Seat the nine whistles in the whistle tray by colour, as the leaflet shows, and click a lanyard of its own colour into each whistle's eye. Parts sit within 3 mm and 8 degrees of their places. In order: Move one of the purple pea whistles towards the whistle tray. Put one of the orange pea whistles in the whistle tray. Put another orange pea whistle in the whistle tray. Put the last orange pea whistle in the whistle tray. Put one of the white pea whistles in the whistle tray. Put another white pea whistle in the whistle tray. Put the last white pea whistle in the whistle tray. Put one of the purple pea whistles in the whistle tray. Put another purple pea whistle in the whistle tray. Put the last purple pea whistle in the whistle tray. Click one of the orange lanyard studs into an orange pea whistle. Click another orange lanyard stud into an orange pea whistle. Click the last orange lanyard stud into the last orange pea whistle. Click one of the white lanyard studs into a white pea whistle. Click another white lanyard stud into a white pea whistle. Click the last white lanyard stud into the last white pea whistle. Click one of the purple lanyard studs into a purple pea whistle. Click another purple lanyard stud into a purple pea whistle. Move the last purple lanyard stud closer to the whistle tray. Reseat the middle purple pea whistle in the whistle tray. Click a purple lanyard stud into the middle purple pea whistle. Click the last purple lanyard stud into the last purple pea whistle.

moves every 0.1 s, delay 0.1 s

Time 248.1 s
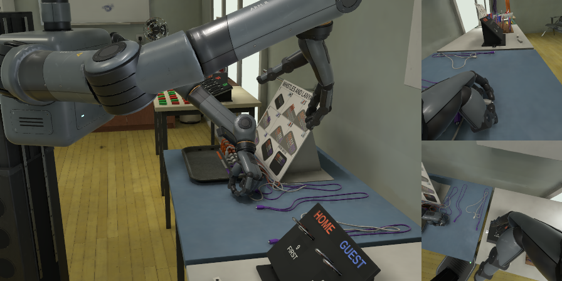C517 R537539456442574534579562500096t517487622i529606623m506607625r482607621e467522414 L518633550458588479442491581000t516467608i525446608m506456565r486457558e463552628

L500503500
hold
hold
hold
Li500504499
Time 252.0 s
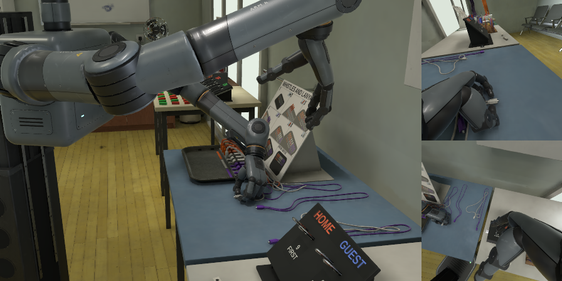C517 R536539456442574534579562500096t517487622i529606623m506607625r482607621e467522414 L521635550455589490463492592006t517470607i525438609m506456575r487460567e469556621

Li500505500
hold
Lt500498500i500505500
Lt500501500i500501499
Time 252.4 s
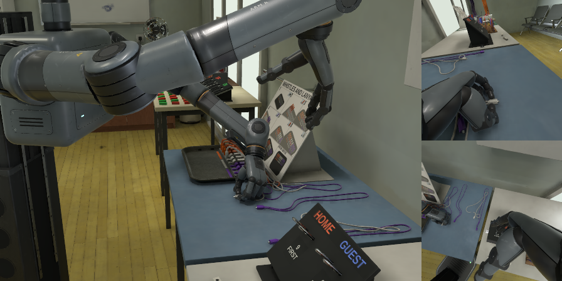C517 R536539456442574534579562500096t517487622i529606623m506607625r482607621e467522414 L521635550455589490463492592001t518468607i525443609m506456575r487460567e469556621

Lt500497499i500504498m500500498r500500498
Lt500496499i500504498m500500497r500500497
hold
Lm500500497r500500497
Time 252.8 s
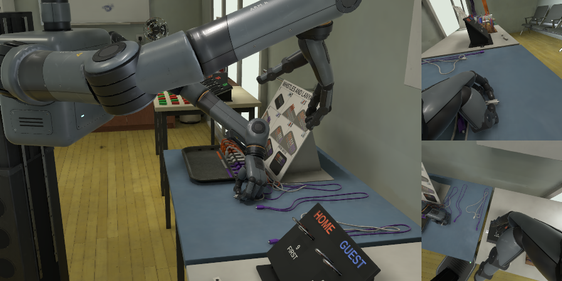C517 R536539456442574534579562500096t517487622i529606623m506607625r482607621e467522414 L521635550455589490463492592000t517467607i525445608m506456573r487459565e470556621

Lm500500497r500500497
Lm500500497
Lm500500497r500500497
hold
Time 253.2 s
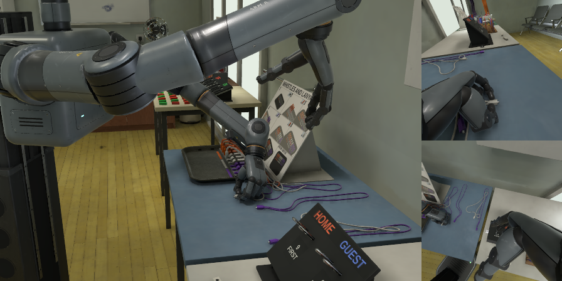C517 R536539456442574534579562500096t517487622i529606623m506607625r482607621e467522414 L521635550455589490463492592000t517467607i525445609m506456570r487459562e470556621

Lm500500497r500499497
L500498500
L500493500
L501484500m500499499r500499499
L502473501t501498499i500502499m500500501r500500501
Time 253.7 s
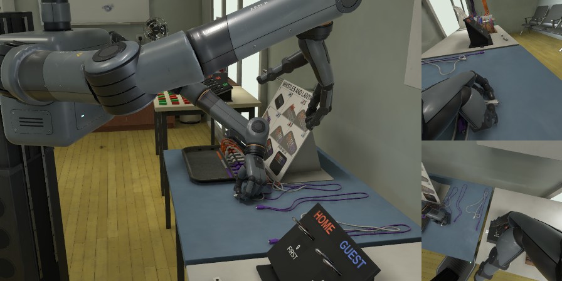C517 R537539456442574534579562500096t517487622i529606623m506607625r482607621e467522414 L521634550455589490463492592000t517467607i525445609m506456566r487459558e469556622

L505460505500500498500m500500502r500500502
L510448512501501496500e493474514
L514442517499502492500m500500502
L517441521497503489500
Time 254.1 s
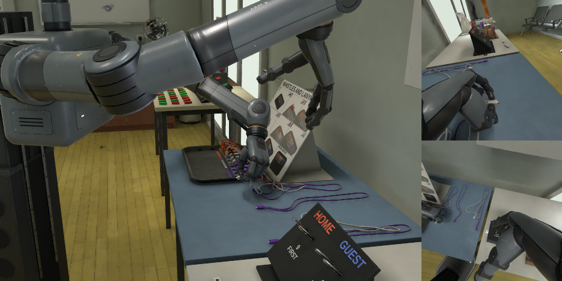C517 R537539456442574534579562500096t517487622i529606623m506607625r482607621e467522414 L523620552458590490463492592000t517467607i525445609m506456567r487458559e468547626

L519442523494505486500
L520443524490507484500t501496499i500503499
L521443527487509482500m500500499
L521444529484510481500i500504498m500500498r500500499
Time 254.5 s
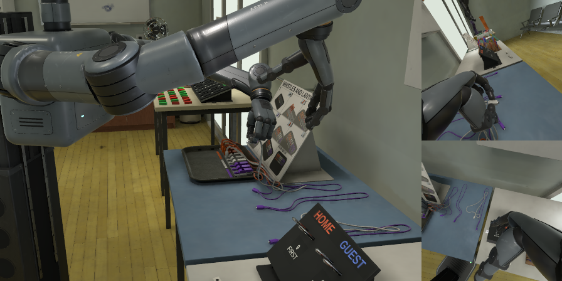C517 R536539456442574534579562500096t517487622i529606623m506607625r482607621e467522414 L531595561475596486468505595000t517467607i525445609m506456568r487458560e462535632

L519447532482509481500t501495499
L515451538481507481500t501495498m500500498r500500498
L508467547484502481500
L500490558488496481500e469497512
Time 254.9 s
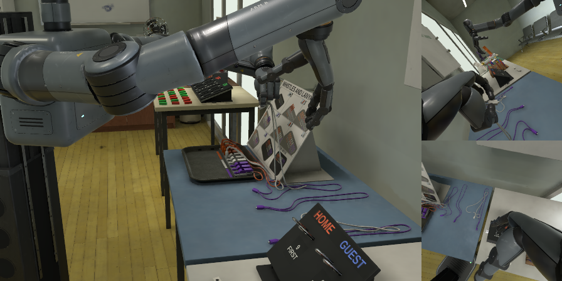C517 R537539456442574534579562500096t517487622i529606623m506607625r482607621e467522414 L541568575502592462489538592000t517466608i525445609m506456566r487458559e456532635

L498510561494490481500
L503520557500484482500
L505526550505480483500e462515507
L500533543510477483500e452529505
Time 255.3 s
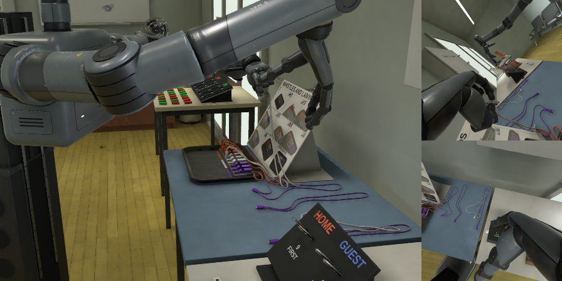C517 R536539456442574534579562500096t517487622i529606623m506607625r482607621e467522414 L543568600534583456490550586000t517466608i525445609m506456566r487458558e442530639

L492539538514474484500e445531502
L480544530517473484500e436530496
L469549521519474484500t502496498r500500501e432535487
L463552513519476485500e432544475
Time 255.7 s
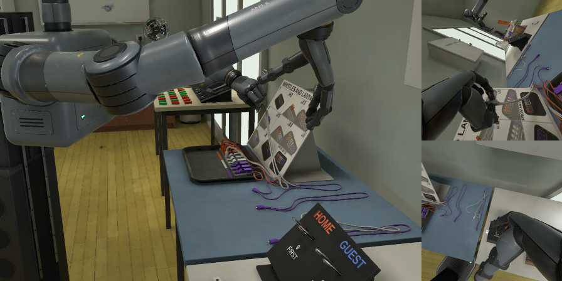C517 R537539456442574534579562500096t517487622i529606623m506607625r482607621e467522414 L542582616561578484471540587000t517466608i525445609m506456566r487458558e419543640

L462552507517479486500i500505498
L464552505513483487500t501496498i500504498
L467551504510488488500t501497499i500503499m500500501e459561434
L476544501507493491500m500500502r500500501e476549438
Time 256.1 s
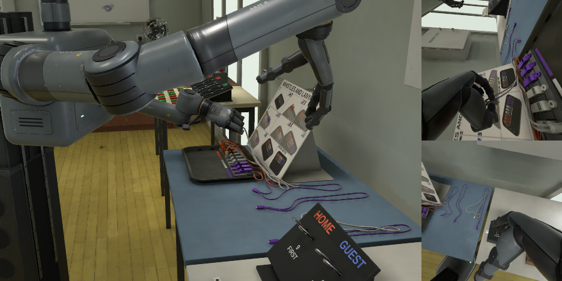C517 R536539456442574534579562500096t517487622i529606623m506607625r482607621e467522414 L526604623574561527449525582000t517467608i525445609m506456566r487458559e392566623

L485536500504495494500e491536450
L493525499502498496500m500500502r500500502e498521470
L497513499e501508489
L499505500e501501498
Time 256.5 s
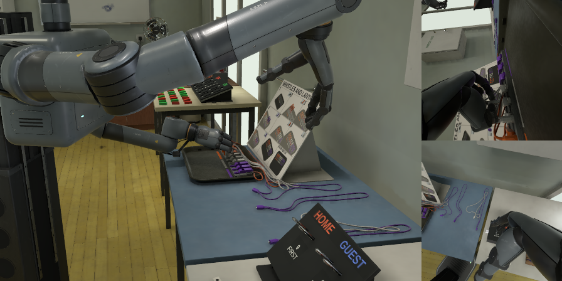C517 R536539456442574534579562500096t517487622i529606623m506607625r482607621e467522414 L517622624578548540444525579000t517467608i525445609m506456568r487458560e386582602

hold
hold
hold
hold
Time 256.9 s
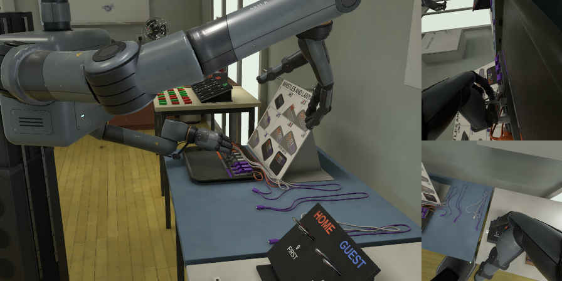C517 R536539456442574534579562500096t517487622i529606623m506607625r482607621e467522414 L517623624578548540444525579000t517467608i525445609m506456568r487458561e386582601

hold
L500501500500499500500
L499502499
L499503499
L500504499500499501500
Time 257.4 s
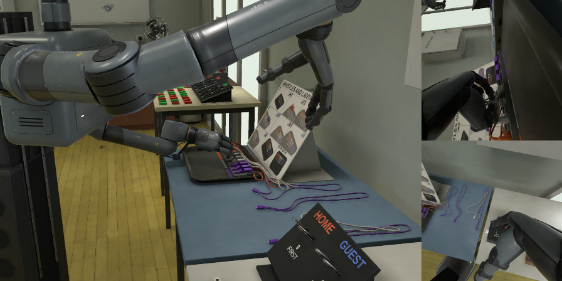C517 R536539456442574534579562500096t517487622i529606623m506607625r482607621e467522414 L516624624578548541444525579000t517467608i525445609m506456568r487458561e386583600

L500504500
L500503500
L500503500
L500503500
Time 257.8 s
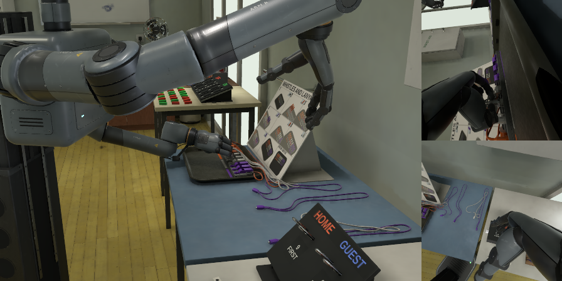C517 R537539456442574534579562500096t517487622i529606623m506607625r482607621e467522414 L516626624577549541443524578000t517467608i525445609m506456568r487458561e386583600

L500504500
L500504500
L500503500
L500503500
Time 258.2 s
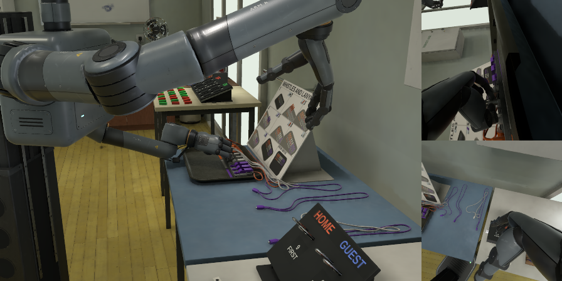C517 R536539456442574534579562500096t517487622i529606623m506607625r482607621e467522414 L516627624577549541443524578000t517467608i525446609m506456568r487458561e387584599

L499502500
L498502500
hold
L500501501i500504497r500500499
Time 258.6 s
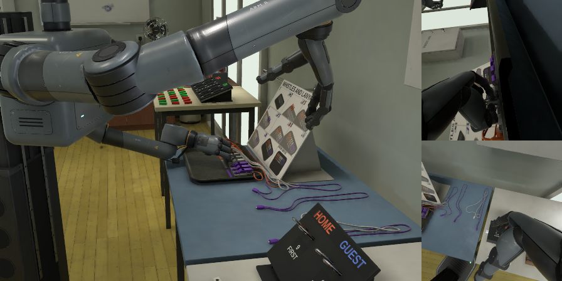C517 R536539456442574534579562500096t517487622i529606623m506607625r482607621e467522414 L516627623577548541443524578000t517467608i525445610m506456568r487458561e387584599

L500498501t502496498m500500499
L500497500500500502500i500505497m500500498r500500498
L500497499i500503498
Lt501497499m500499500r500501500
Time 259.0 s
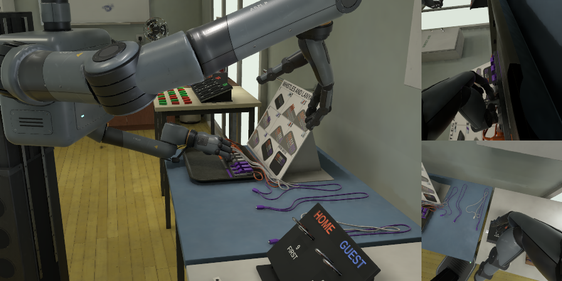C517 R537539456442574534579562500096t517487622i529606623m506607625r482607621e467522414 L516627624576550541442524578000t517467608i525445609m506456567r487458560e386583600

L500499500m500500501r500500501
Lm500500502
Lr500500501
hold
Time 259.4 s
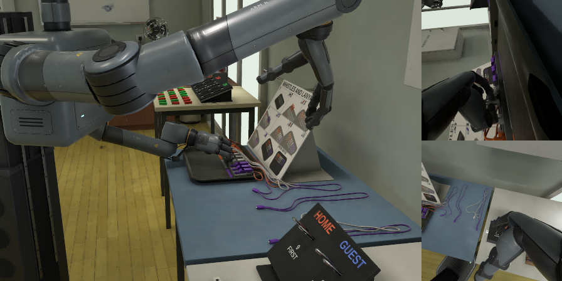C517 R536539456442574534579562500096t517487622i529606623m506607625r482607621e467522414 L516627623576550541442523578000t517467608i525445609m506456568r487459560e386583601

hold
L500502500t501498499i500502499
L500503500t500500499i500501500
Lt500501500i500499500
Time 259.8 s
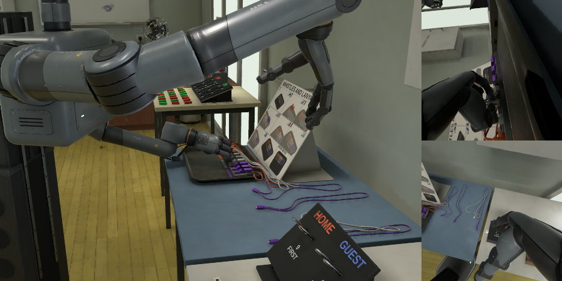C517 R536539456442574534579562500096t517487622i529606623m506607625r482607621e467522414 L516627623576550541442523578000t517467608i525445609m506456568r487459561e386583601

Lt500502500i500498500
Lt500503500i500497500
L499499500500500499500t500503500i500496500
L497496499t500505500i501492500m500500502r500500502
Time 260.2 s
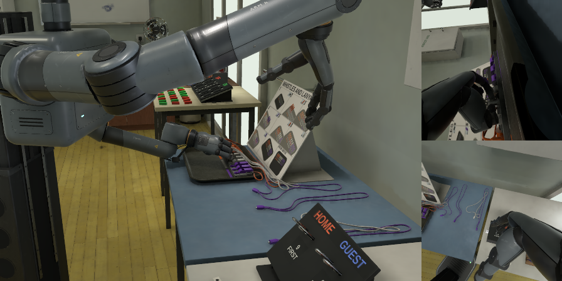C517 R536539456442574534579562500096t517487622i529606623m506607625r482607621e467522414 L516627623576550541442523578003t517469607i525443609m506456568r487459561e387583600

L494491496499500501500t500502500m500500504r500501504
L492482492499501503500i500496500m500500505r500501505
L494476486498502506500t500499500m500500504
L506481472496502509500r500500502
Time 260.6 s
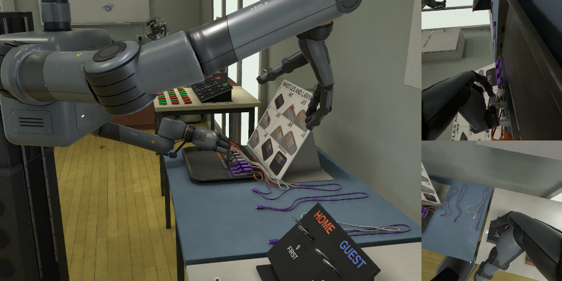C517 R537539456442574534579562500096t517487622i529606623m506607625r482607621e467522414 L514622621575552540442523578009t517472607i525436609m506456573r487460565e383579602

L518491459494502512500r500500501
L524496453493500513500m500500501
L524497453493498513500
L522497454493496514500e570460543
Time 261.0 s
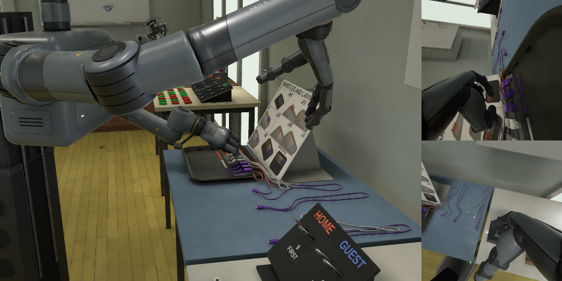C517 R536539456442574534579562500096t517487622i529606623m506607625r482607621e467522414 L521618603565568534439520577009t517471607i525436609m506456574r487460566e393563625

L523497451493494515500
L524496448493492515500e576485512
L526494446492492515500e567503498
L527493444491495515500e562516487
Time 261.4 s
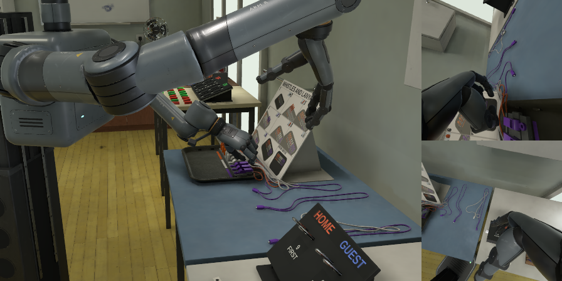C517 R536539456442574534579561500096t517487622i529606623m506607625r482607621e467522414 L531617584549581532430515569009t517471607i525436609m506456575r487460566e425551638

L528492443491498514500
L528491443490501514500
L529491443489506514500
L529492443489510513500
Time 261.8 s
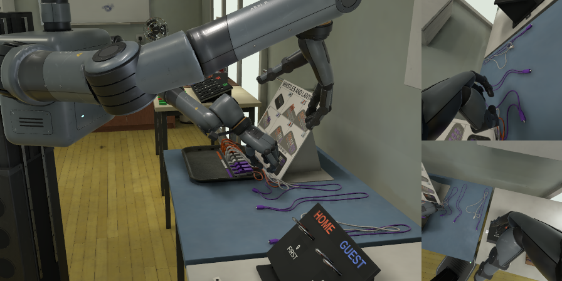C517 R536539456442574534579561500096t517487622i529606623m506607625r482607621e467522414 L544614556526595519424507565009t517471607i525436609m506456575r487460566e451559631

L528493444490514514500
L525494448490517515500
L521497452490520515500
L516501456491522515500
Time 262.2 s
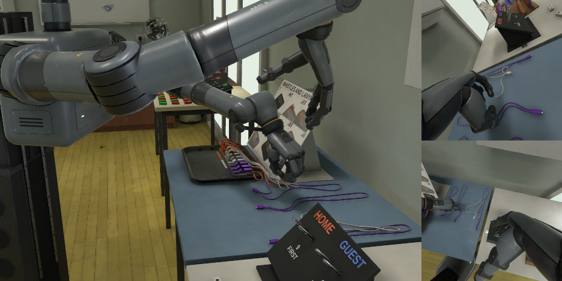C517 R537539456442574534579562500096t517487622i529606623m506607625r482607621e467522414 L554613531505600502440501580009t517471607i525436609m506456575r487460566e473559617

L510506457492523517500
L505513456494523519500
L503520460495518516500
L502525467497511511500
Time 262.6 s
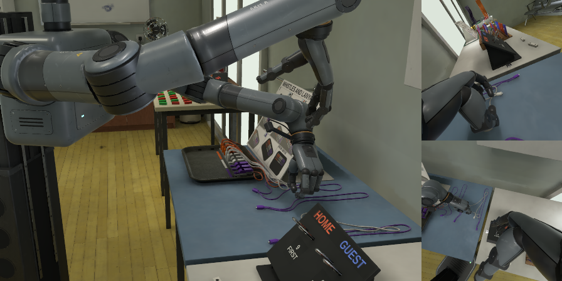C517 R537539456442574534579561500096t517487622i529606623m506607625r482607621e467522414 L557617512478597495470498595009t517471607i525436609m506456575r487460566e490559594

L501521479499505506500
L501513491500501503500
L501506499
hold
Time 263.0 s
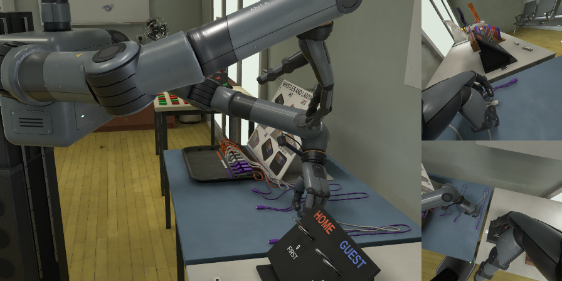C517 R536539456442574534579562500096t517487622i529606623m506607625r482607621e467522414 L557625504468595495478497597009t517471607i525436609m506456575r487460566e495560575

hold
hold
hold
L500503498t500501500i500498499
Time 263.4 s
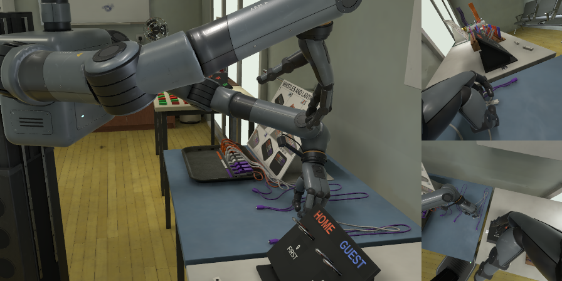C517 R537539456442574534579562500096t517487622i529606623m506607625r482607621e467522414 L557625504469595495477497597009t517471607i525436609m506456575r487460566e494560575

L500506495500500499500
L501512491501500499500i500499500
L502516489502499499500
L501517492501499499500
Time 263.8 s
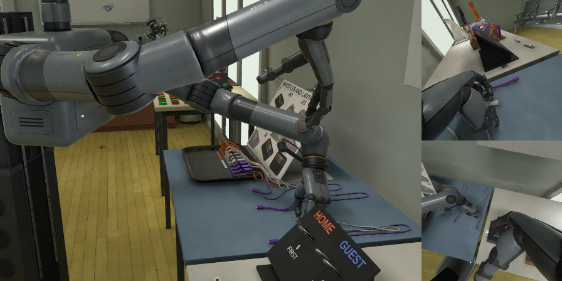C517 R537539456442574534579562500096t517487622i529606623m506607625r482607621e467522414 L557629502469595496477497597010t517472607i526435609m506456575r487460566e495560571

L501515497
L500511499
L500506500
L500503500
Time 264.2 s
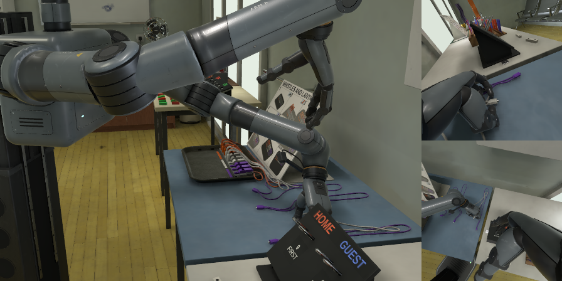C517 R537539456442574534579562500096t517487622i529606623m506607625r482607621e467522414 L557635500470595496476496597010t517472607i526435609m506456575r487460566e494562565

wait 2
Lt500501501
Li500499500
L500502500
L500503500
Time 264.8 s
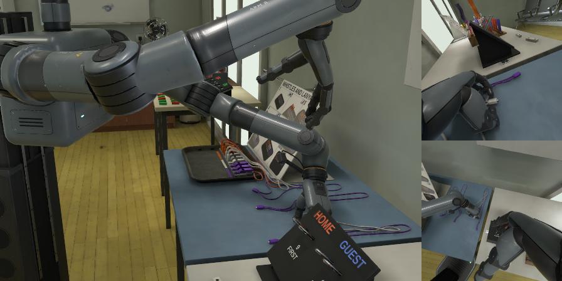C517 R536539456442574534579562500096t517487622i529606623m506607625r482607621e467522414 L557635500470595496476496597010t517472607i526435609m506456575r487460566e494562565

hold
hold
hold
L499501501t500496501i500505500
L499500501
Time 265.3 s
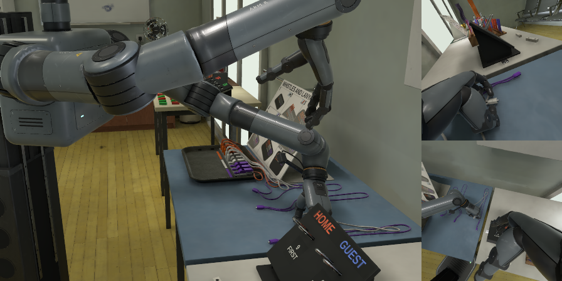C517 R536539456442574534579562500096t517487622i529606623m506607625r482607621e467522414 L557635500470595496476496597010t518472607i526435609m506456575r487460566e494562564

Lt500496500
Li499505500
Li499505500
Lt499499500i499505500
